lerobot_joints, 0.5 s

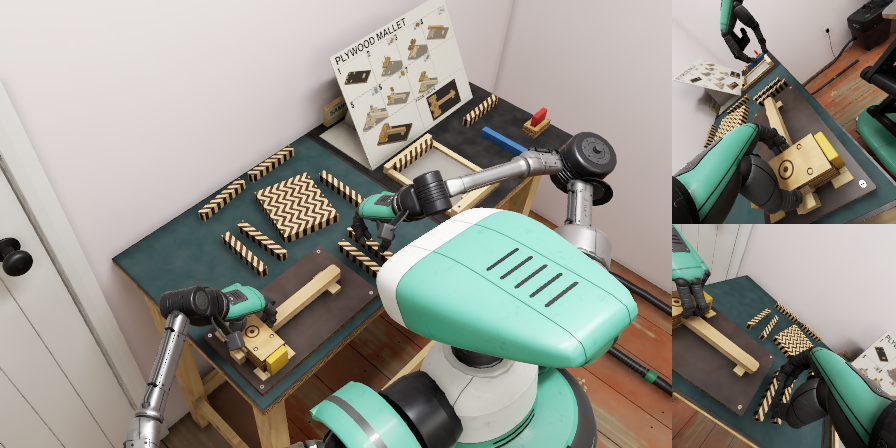R joints 114 59 -82 138 -106 84 -111, 420 -105 153, 0 0 -100, 98 20 0, 26, tips 15 26 125, 24 67 125, 6 67 125, -10 40 66, -22 39 60. L joints 94 71 -82 115 114 -63 -43, 445 169 62, -1 -3 -100, -15 99 -3, 56, tips 14 -8 124, 24 -79 126, 6 -80 125, -10 -43 56, -22 -42 51. Torso joints 184. Base. Camera -173 442 1116, 53 -40 -75, -61 -79 0
{"right_j1.pos": 113.7, "right_j2.pos": 58.8, "right_j3.pos": -82.0, "right_j4.pos": 137.6, "right_j5.pos": -106.4, "right_j6.pos": 83.6, "right_j7.pos": -111.3, "right_grip.pos": 27, "right_thumb_x.pos": 15.0, "right_thumb_y.pos": 26.3, "right_thumb_z.pos": 124.6, "right_index_x.pos": 23.8, "right_index_y.pos": 67.1, "right_index_z.pos": 125.4, "right_middle_x.pos": 6.0, "right_middle_y.pos": 67.0, "right_middle_z.pos": 125.1, "right_ring_x.pos": -10.0, "right_ring_y.pos": 39.9, "right_ring_z.pos": 65.7, "right_little_x.pos": -21.7, "right_little_y.pos": 38.8, "right_little_z.pos": 59.6, "left_j1.pos": 93.8, "left_j2.pos": 70.9, "left_j3.pos": -81.5, "left_j4.pos": 115.3, "left_j5.pos": 114.0, "left_j6.pos": -62.6, "left_j7.pos": -43.2, "left_grip.pos": 59, "left_thumb_x.pos": 14.0, "left_thumb_y.pos": -8.2, "left_thumb_z.pos": 124.3, "left_index_x.pos": 24.2, "left_index_y.pos": -79.4, "left_index_z.pos": 125.8, "left_middle_x.pos": 6.1, "left_middle_y.pos": -79.7, "left_middle_z.pos": 125.1, "left_ring_x.pos": -9.7, "left_ring_y.pos": -43.2, "left_ring_z.pos": 55.7, "left_little_x.pos": -21.9, "left_little_y.pos": -41.6, "left_little_z.pos": 50.9, "t1.pos": 184.4, "forward.pos": 0.0, "left.pos": 0.0, "turn_left.pos": 0.0}

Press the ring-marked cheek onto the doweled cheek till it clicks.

{"right_j1.pos": 113.8, "right_j2.pos": 58.8, "right_j3.pos": -81.9, "right_j4.pos": 137.6, "right_j5.pos": -106.3, "right_j6.pos": 83.6, "right_j7.pos": -111.3, "right_grip.pos": 27, "right_thumb_x.pos": 15.0, "right_thumb_y.pos": 26.1, "right_thumb_z.pos": 124.6, "right_index_x.pos": 23.7, "right_index_y.pos": 66.6, "right_index_z.pos": 125.4, "right_middle_x.pos": 5.9, "right_middle_y.pos": 66.9, "right_middle_z.pos": 125.1, "right_ring_x.pos": -10.1, "right_ring_y.pos": 40.7, "right_ring_z.pos": 65.1, "right_little_x.pos": -21.5, "right_little_y.pos": 38.7, "right_little_z.pos": 59.7, "left_j1.pos": 96.3, "left_j2.pos": 70.5, "left_j3.pos": -78.8, "left_j4.pos": 115.0, "left_j5.pos": 115.8, "left_j6.pos": -66.5, "left_j7.pos": -40.9, "left_grip.pos": 70, "left_thumb_x.pos": 15.1, "left_thumb_y.pos": -5.7, "left_thumb_z.pos": 124.4, "left_index_x.pos": 24.2, "left_index_y.pos": -88.0, "left_index_z.pos": 125.7, "left_middle_x.pos": 6.2, "left_middle_y.pos": -87.8, "left_middle_z.pos": 125.6, "left_ring_x.pos": -9.6, "left_ring_y.pos": -40.5, "left_ring_z.pos": 63.7, "left_little_x.pos": -21.0, "left_little_y.pos": -39.2, "left_little_z.pos": 57.7, "t1.pos": 184.4, "forward.pos": 0.0, "left.pos": -0.1, "turn_left.pos": 0.0}
